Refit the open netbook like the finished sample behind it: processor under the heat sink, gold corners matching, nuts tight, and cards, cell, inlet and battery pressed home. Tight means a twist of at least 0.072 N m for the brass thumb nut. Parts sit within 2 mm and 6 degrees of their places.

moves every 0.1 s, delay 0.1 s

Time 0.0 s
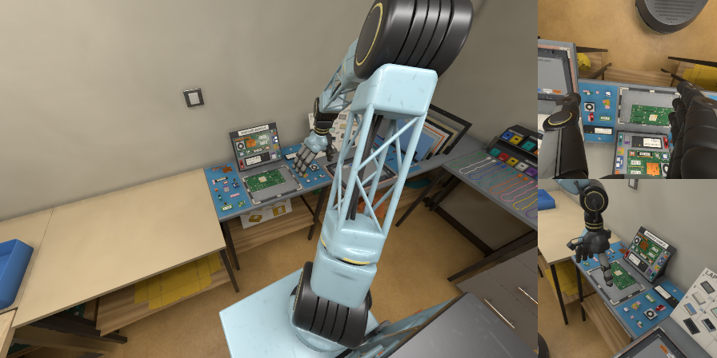C546 R549664429500600499410499457153t500408676i530590678m500590678r470590678e545520340

hold
Ri500503499r500503499
Ri500513494r500513494
Ri500520490r500520490
Ri500528483r500528483
Ri500521485r500521485
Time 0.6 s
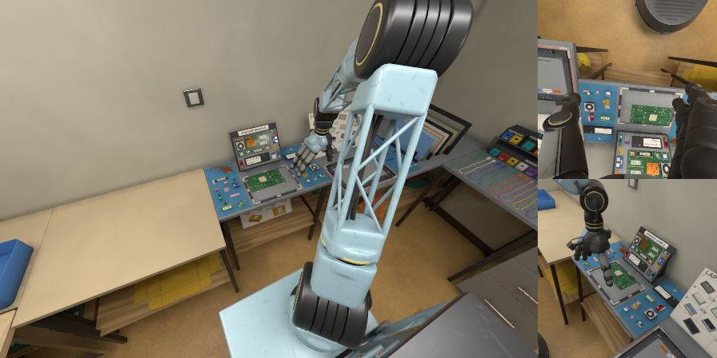C546 R549664429500600499410499457153t500408676i530606671m500590678r470606671e545520340

Ri500511491r500511491
Ri500505496r500505496
hold
Ri500507494r500507494
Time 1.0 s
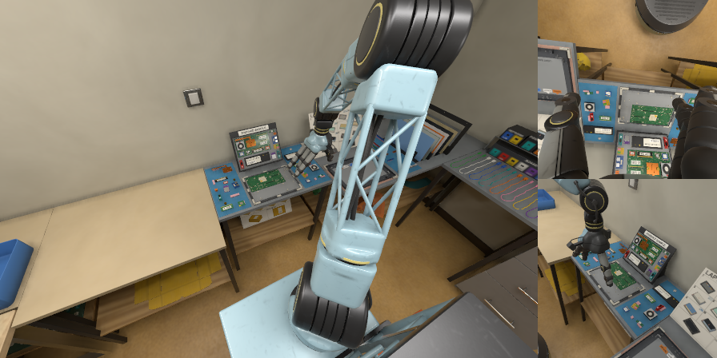C546 R549664429500600499410499457153t500407676i530619662m500590678r470619662e545520340

R496500498t500504500m500497500
R490501496t500507500m500493500
R482502494t500510500m500490500
R476503492t500510499m500490499
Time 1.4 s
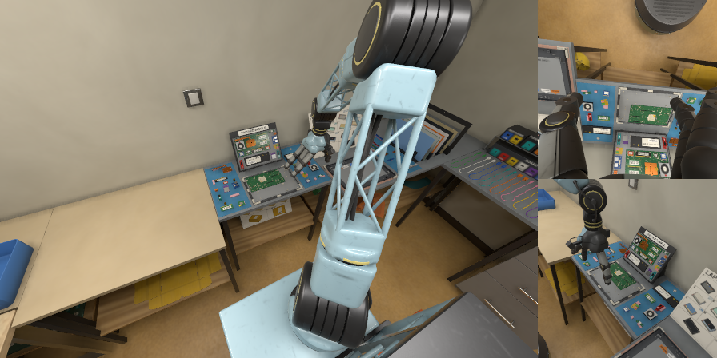C546 R546664428499600500410499457149t500413676i530624657m500585679r470624657e544520340

R469503489t500510499m500490499
R462503487t500508500m500490500
R457504485t500507500m500490500
R456505484t500506500m500489500
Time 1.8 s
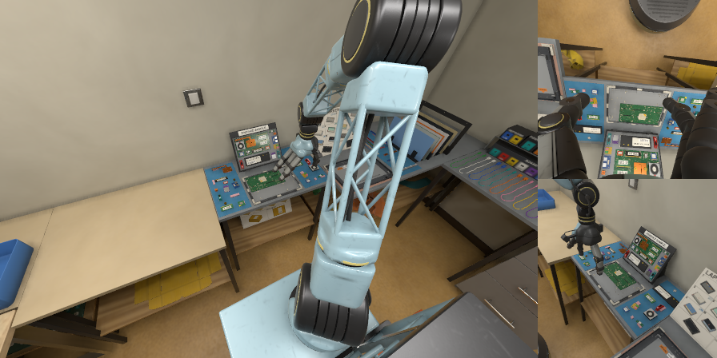C546 R531665423500600500410500457125t500424676i530625657m500571678r470625657e539518338

R456504485t500507500m500489500
R455504485t500507500m500489500
R455504484t500508500m500489500
R455505484t500508500m500488500
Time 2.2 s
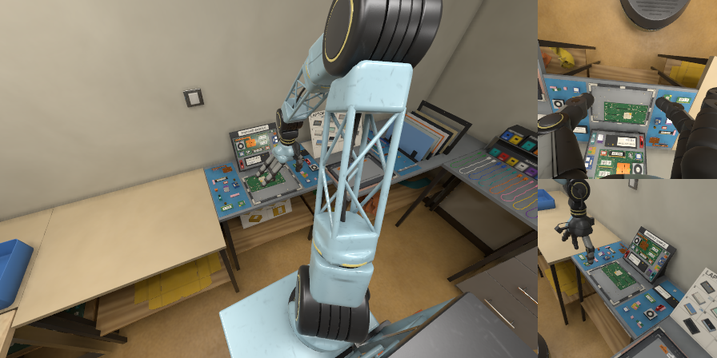C546 R511668417500600499410500457104t500431676i530625657m500558678r470625657e531517337

R456505485t500509499m500488497
R456505484t500509500m500488492
R456505484t500509500m500489488
R455504485t500509500m500490485
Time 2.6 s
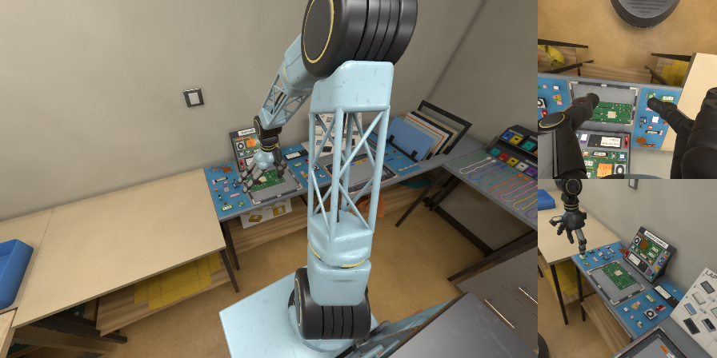C546 R492670410500600499410500457078t500441676i530625657m500542673r470625657e524516336

R455504485t500509500m500490490
R455505485t500510496m500490495
R456505485501499501500t500511491m500490499
R458504485t500511486m500494499
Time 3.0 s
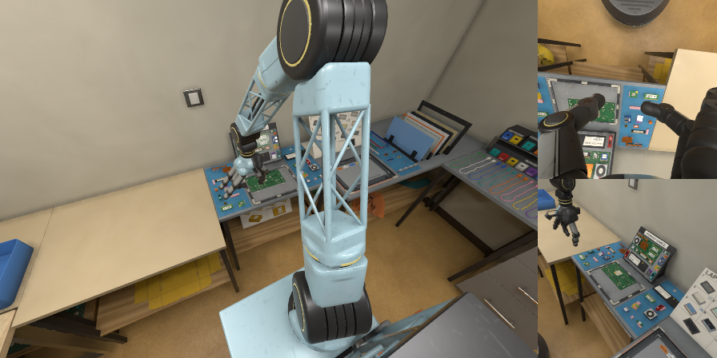C546 R472672403500600500410500457055t500452674i530625657m500530661r470625657e515517337

R464503487t500510485m500494499
R472502490t500510490m500496500
R479502493t500508495
R484502494t500507499
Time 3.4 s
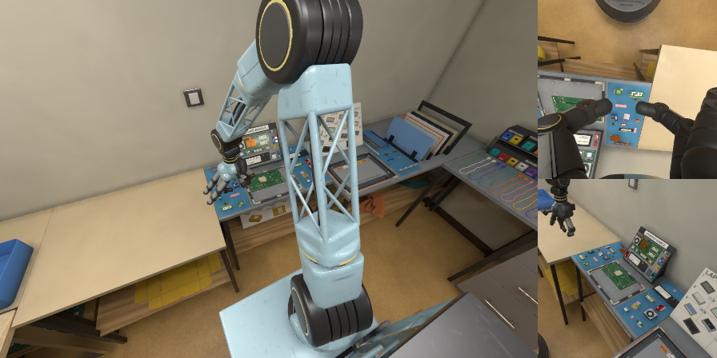C546 R458673398500600500410500456034t500466658i530625657m500523660r470625657e508518337

R490501496t500506500
Rt500506501
Rt500501500m500499499
Rt500504499i500498502m500493497r500498502
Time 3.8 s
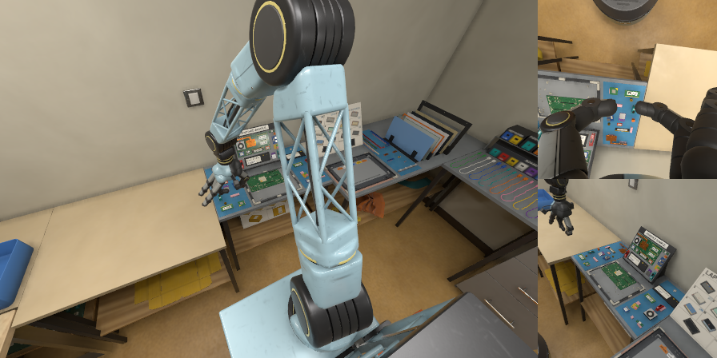C546 R454674397500600500410500456026t500473658i530625657m500522660r470625657e506519337

R500500500t500501500i500500499m500499500r500500499
Rt500501500m500499500 B500500497
Rt500502500i500502498m500503501r500502498 B500500491
Rt500502500i500503497r500503497 B501500482
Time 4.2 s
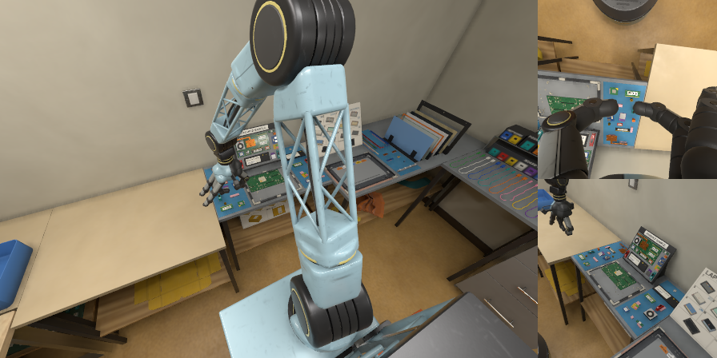C546 R454674397500600500410500456022t500474658i530621661m500519659r470621661e506519337

Ri500503497r500503497 B502500472
R501500501i500505496r500505496 B502500463
B502500455
R501500500 B503500448
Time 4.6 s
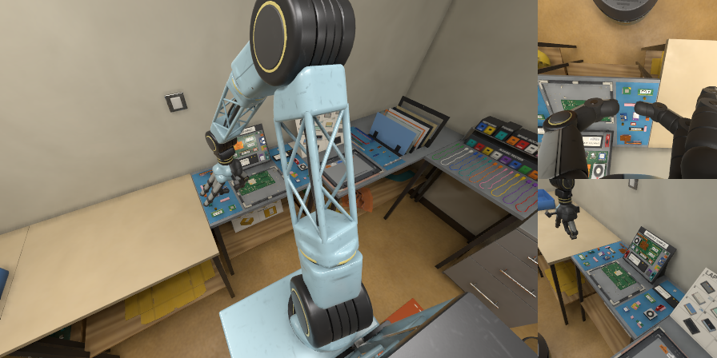C546 R454674397500600500410500456022t500476658i530621660m500521660r470621660e505519336

B503500441
B503500436
R501500500i500502498r500502498 B504500431
B504500428
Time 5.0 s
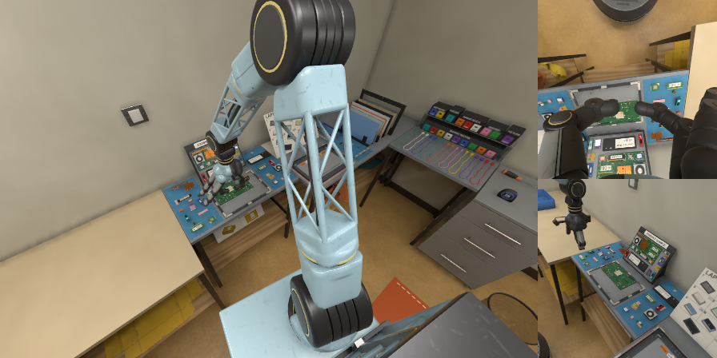C546 R454674397500600500410500456022t500476658i530624658m500521660r470624658e504519336

R501500501 B504500425
B504500424
R501499500500501500500 B504500423
R500500500 B504500424
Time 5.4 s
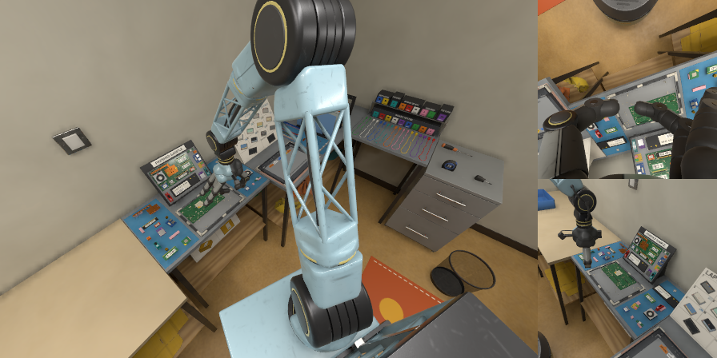C546 R455674397500600500410500456022t500476658i530623659m500521660r470623659e504519336

B504500427
B504500431
B504500435
B503500440
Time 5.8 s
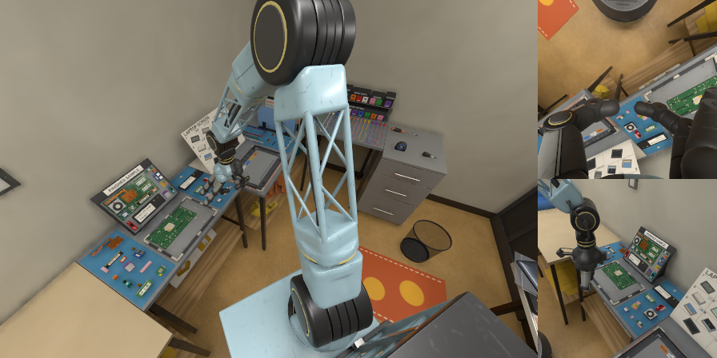C546 R455674397500600500410500457022t500476658i530623659m500521660r470623659e504519336

R499500499 B503500447
B503500454
B502500462
B501500470
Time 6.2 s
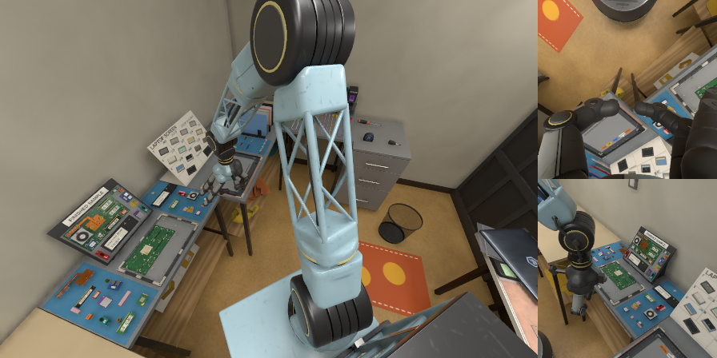C546 R455674397500600500410500457022t500476658i530623659m500521660r470623659e505519337

B501500479
B501500489
R498500499500499499500 B503500497
B512500500
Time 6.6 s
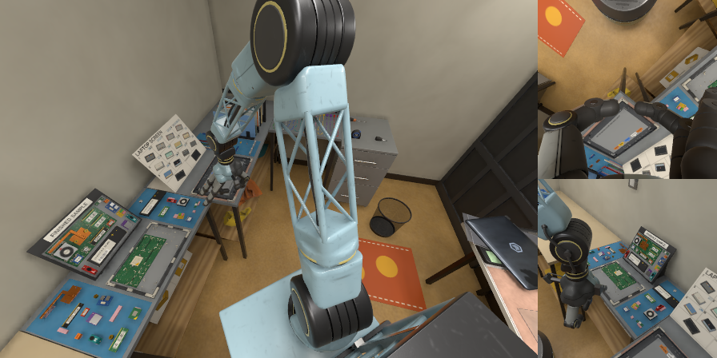C546 R454674397500600500410500457022t500476658i530623659m500521660r470623659e506519337

R499500500500500500500 B526500501
B540500500
B550500500
B556500500
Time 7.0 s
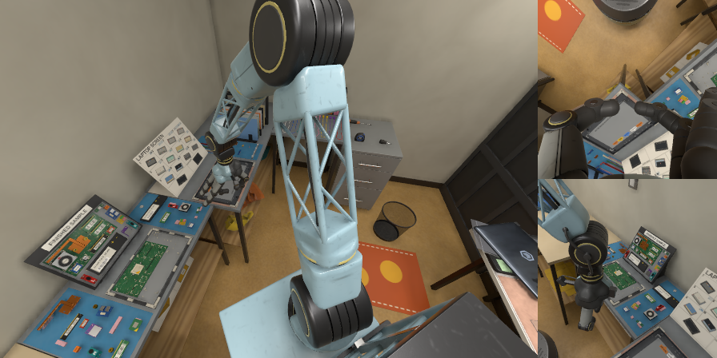C546 R454674397500600500410500456022t500476658i530623659m500521660r470623659e507519335

B559500500
B559500500
B554500500
B546500500
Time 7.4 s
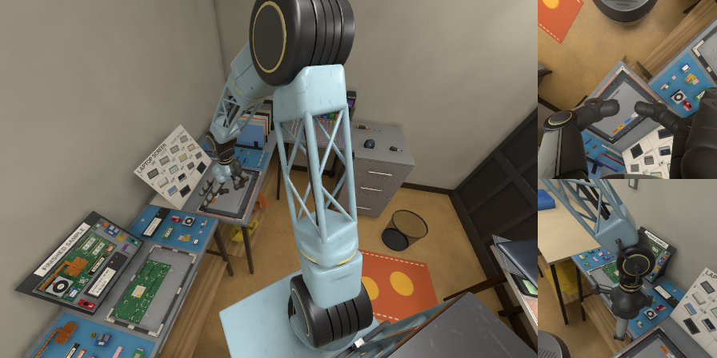C546 R454674397500600500410500456022t500476658i530623659m500521660r470623659e507519334

R501499499 B534500500
B520500500
B507500502
B501500508
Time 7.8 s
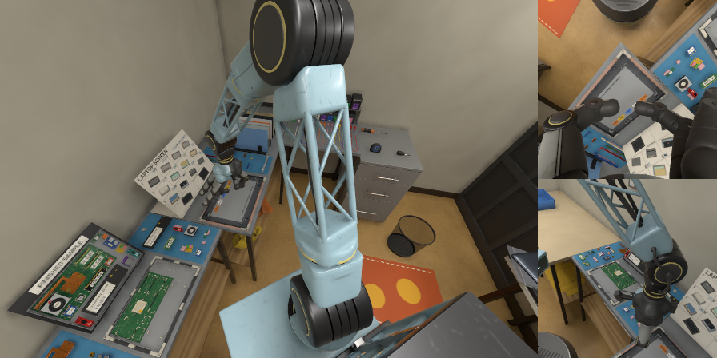C546 R454674397500600500410500457022t500476658i530623659m500521660r470623659e506519337

B500500518
B501500528
B502500537
R499500499 B502500546
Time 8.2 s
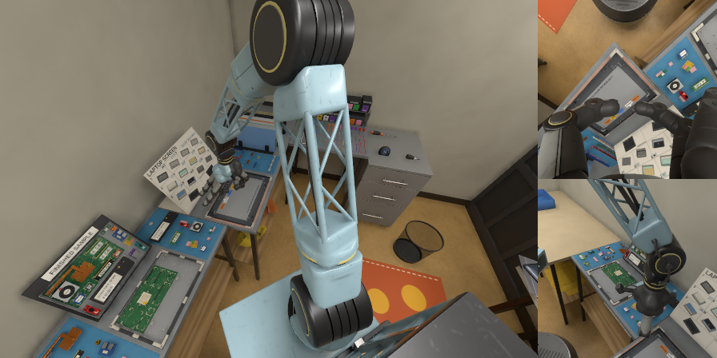C546 R454674397500600500410500457022t500476658i530623659m500521660r470623659e507519337

B502500554
R499500499 B503500560
B503500565
B503500570
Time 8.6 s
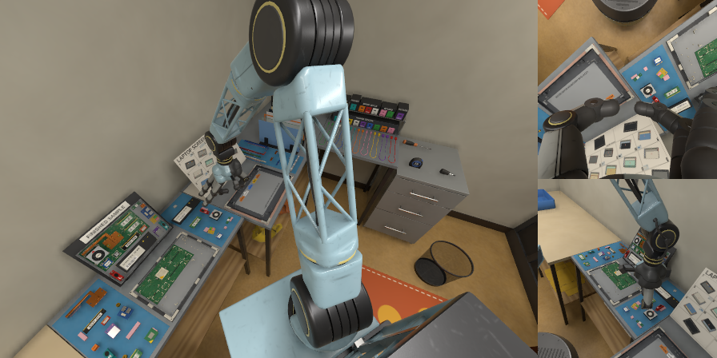C546 R454674397500600500410500456022t500476658i530623659m500521660r470623659e507519338

B504500573
B504500575
R500500500 B504500575
B504500574
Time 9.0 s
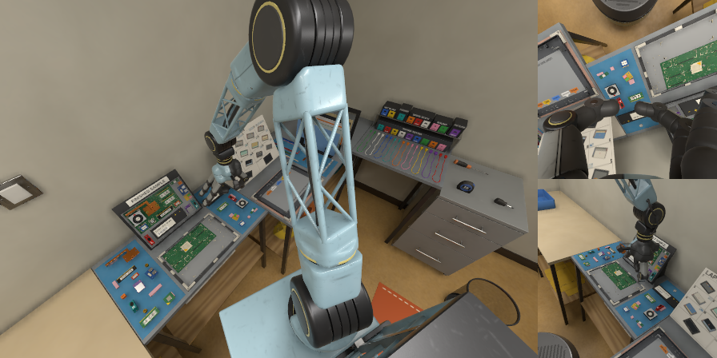C546 R454674397500600500410500456022t500476658i530623659m500521660r470623659e508519338

B504500572
B503500568
B503500563
B503500557
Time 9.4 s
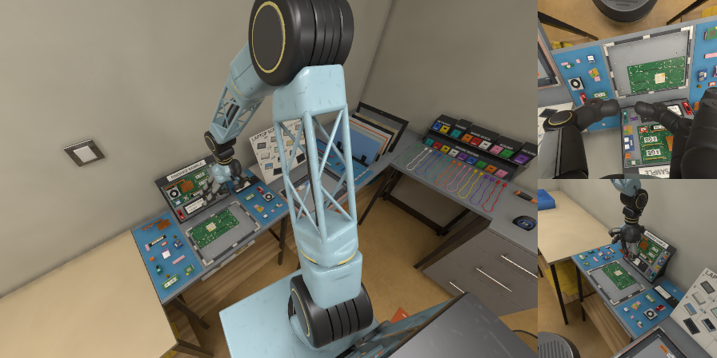C546 R454674397500600500410500456022t500476658i530623659m500521660r470623659e507519338

B503500549
B502500541
B501500532
R501500501 B501500522
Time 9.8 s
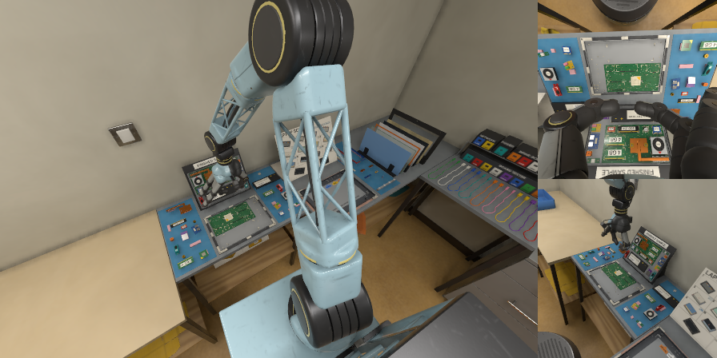C546 R454674397500600500410500456022t500476658i530623659m500521660r470623659e506519337

B501500512
R502500501
hold
hold
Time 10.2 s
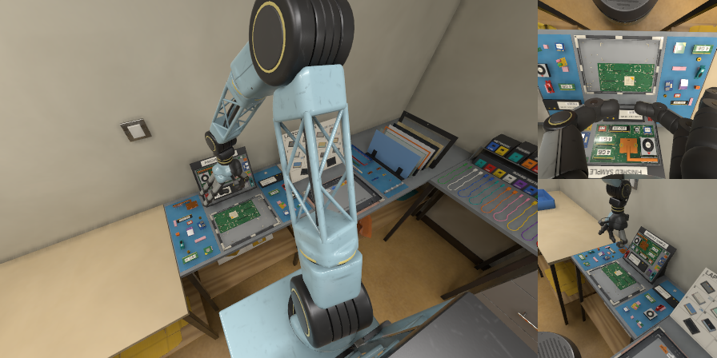C546 R454674397500600500410500457022t500476658i530623659m500521660r470623659e506519337

hold
R496500496500496500500t500499500m500502500
R492500491500492500500t500496500m500505500
R487500485500487500500
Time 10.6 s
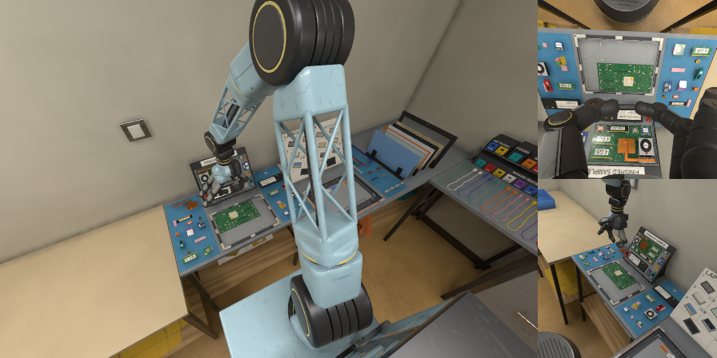C546 R453674396500600500412500453023t500476658i530623659m500522660r470623659e505519337

R482500480500482500500
R478499476500477500500
R474499471500473500500
R471500468500471500500
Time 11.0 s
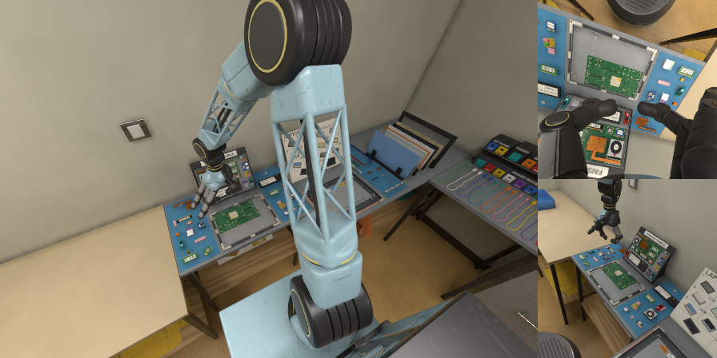C546 R445673387500600500430500429030t500472658i530623659m500526660r470623659e504518336

R470501466499470500500
R470500466499469500500
R469500467500469500500
R469500466500469500500
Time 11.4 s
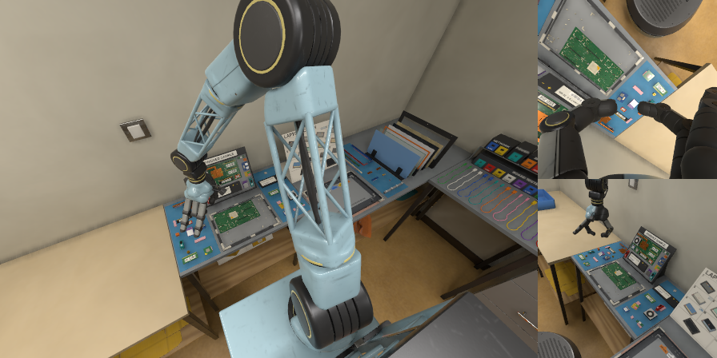C546 R432673372500600500469500405031t500472658i530623659m500526660r470623659e501519335

R469500466499469500500
R470499467499470500500
R470501467499470500500
R472507469499472500500
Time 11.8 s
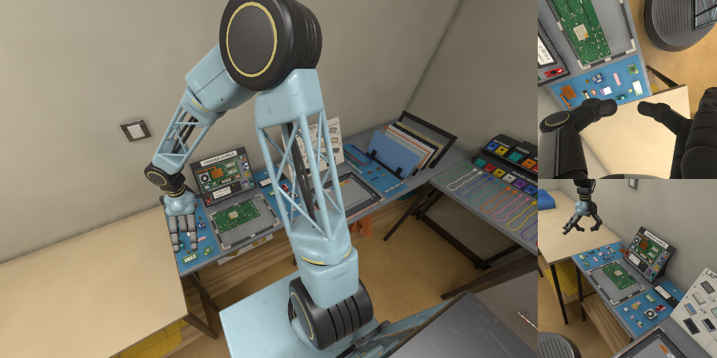C546 R418673357501600500516499401031t500472658i530623659m500526660r470623659e496520335

R476515473500476501500
R485524483500484501500
R492529491499492500500
R497531497
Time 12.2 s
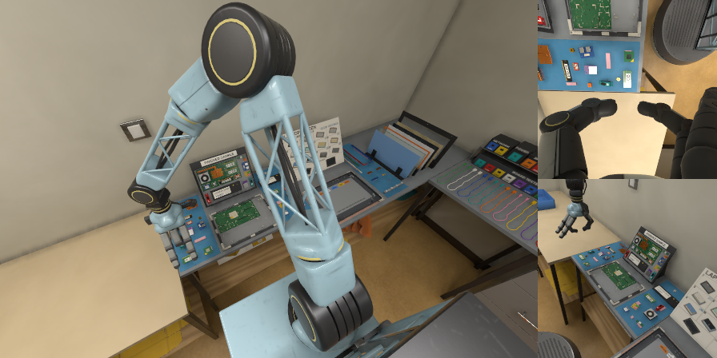C546 R409681348501600500546499411031t500472658i530623659m500526660r470623659e488525340

R500531500500500501500
R501530500
R501530500
R500531500
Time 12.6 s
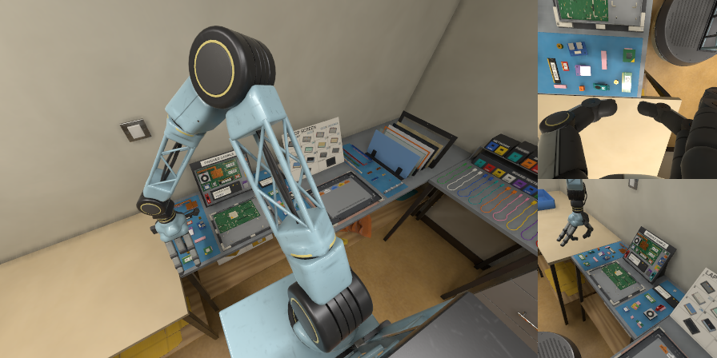C546 R409695347501600499547499412031t500472658i530623659m500526660r470623659e480532345

R500531500
R500530500
R501530501
R500530500
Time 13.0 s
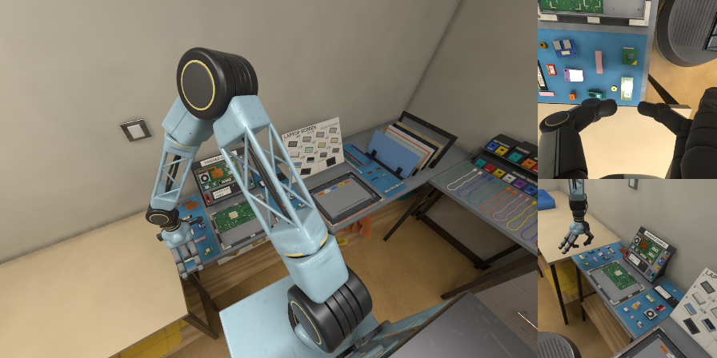C546 R409709347501600499547499411031t500472658i530623659m500526660r470623659e471540349

R500530500
R500529500
R500526500
R500520500
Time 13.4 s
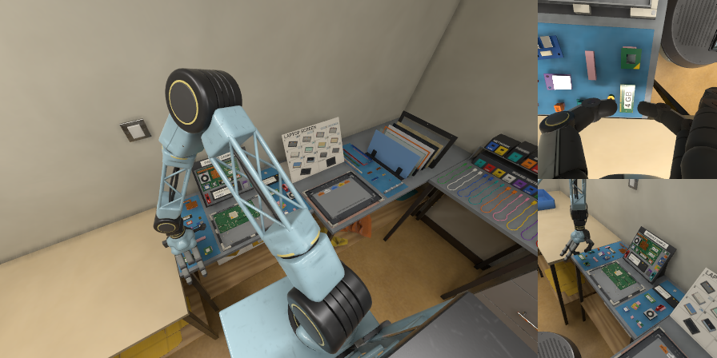C546 R409722347501600499546499411031t500472658i530623659m500526660r470623659e462548351

R500513500
R501507499
hold
R500499500
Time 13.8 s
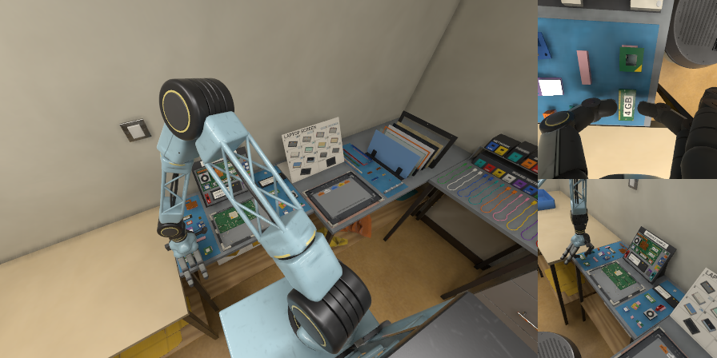C546 R409727347500600499546499411031t500472658i530623659m500526660r470623659e458552351

hold
hold
hold
R501504500
R502508499500499500500
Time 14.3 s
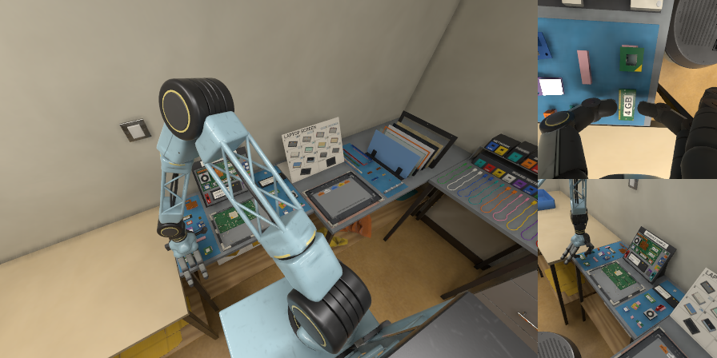C546 R409727347500600499546499411031t500472658i530623659m500526660r470623659e458552351

R501509499
R501507500
R501504501
hold
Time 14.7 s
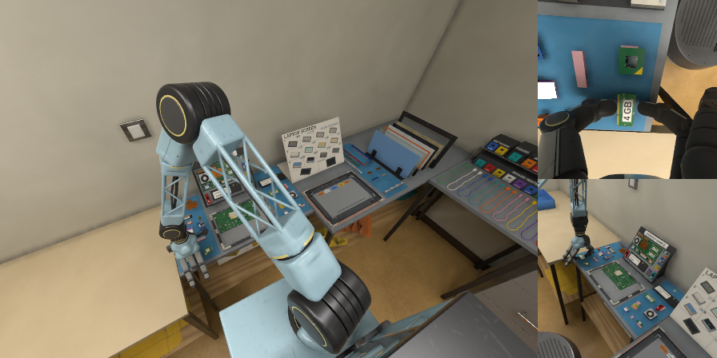C546 R410731347501600499547499412031t500472658i530623659m500526660r470623659e456554351

R500500499
hold
hold
hold
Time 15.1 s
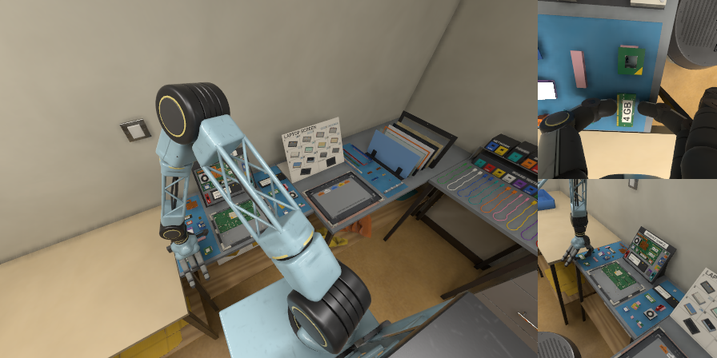C546 R410731347500600499547499412031t500472658i530623659m500526660r470623659e455555351

Rt500505500i500502498m500497500r500502498
Rt500507500m500495500
Rt500506500
Rm500495500
Rt500498500m500499500
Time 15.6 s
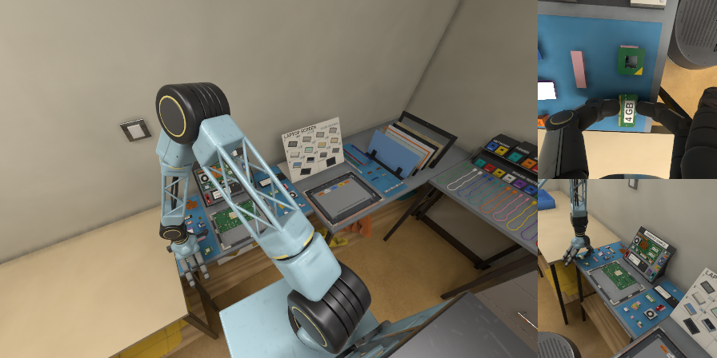C546 R410731347500600499547499412023t500477658i530622659m500523660r470622659e455555351

Rt500499499i500500499m500498499r500500499
Ri500499501r500499501
Rt500501499m500498499r500499501
Ri500501499
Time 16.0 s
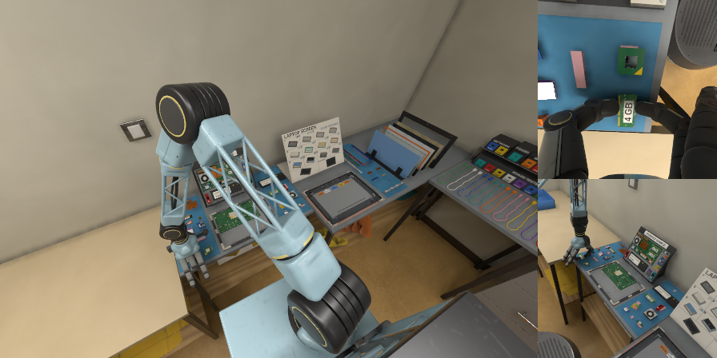C546 R410731347500600499547499412023t500476658i530619662m500522660r470619662e455555351

Rt500501500
Ri500499500
Ri500498502r500499500
Ri500496503
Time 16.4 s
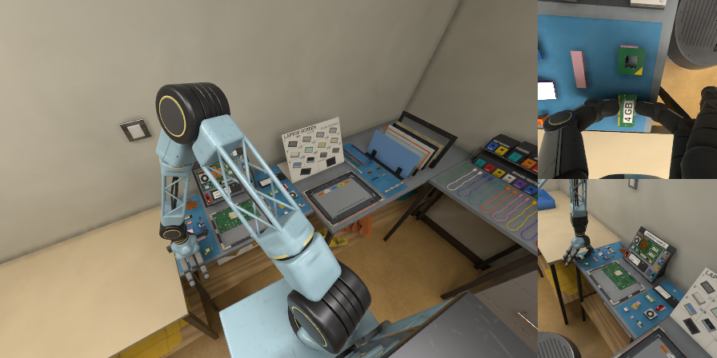C546 R410731347500600499547499412023t500476658i530619662m500522660r470620661e455555351

R500499500
R500497500i500500499r500497502
R500495500
R500492500
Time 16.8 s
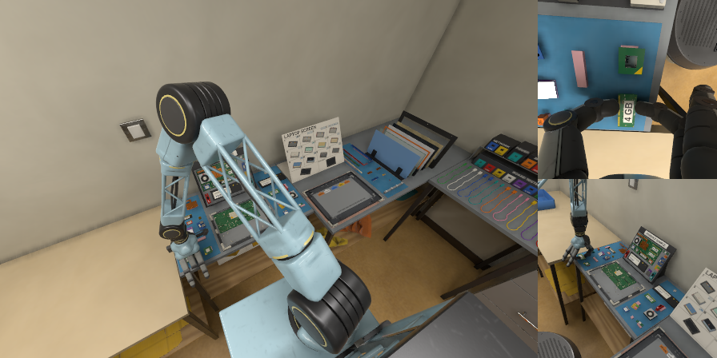C546 R409730347500600499547499412023t500476658i530612667m500522660r470617663e456554351

R502489503
R506486507
R511488514
R518494523e518495510
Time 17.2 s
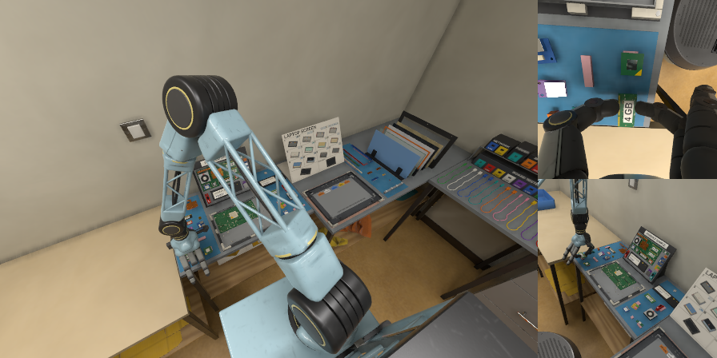C546 R411725349500600499547499412023t500476658i530613666m500522660r470616664e460551352

R524499532e521498515
R529500537e527500521
R531500539e531501523
R532500540
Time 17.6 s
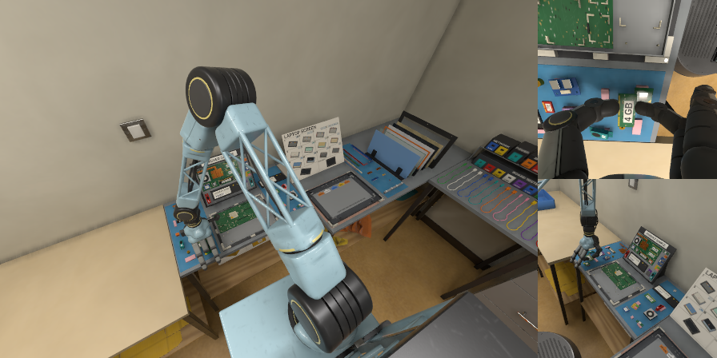C546 R422724363500600499547499412023t500476658i530613666m500522660r470616664e469550358

R532500540
R532500541
R531500541
R531500541
